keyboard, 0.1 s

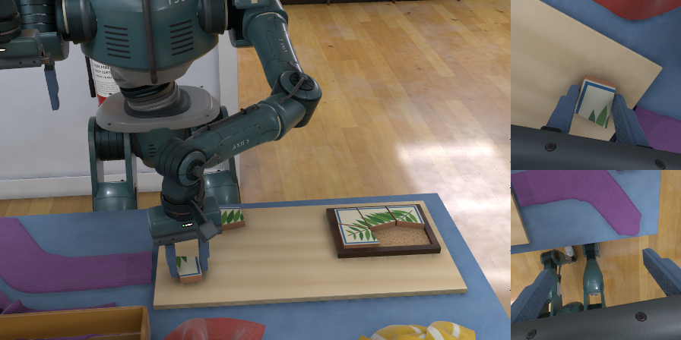R -401 468 921, 0 100 0, -99 0 -17, 110. L -118 703 781, -1 100 0, -95 -1 -30, 41. Base. Camera 738, 0 55 84, 100 1 0

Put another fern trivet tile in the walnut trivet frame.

L> d5 r9 w1 x12
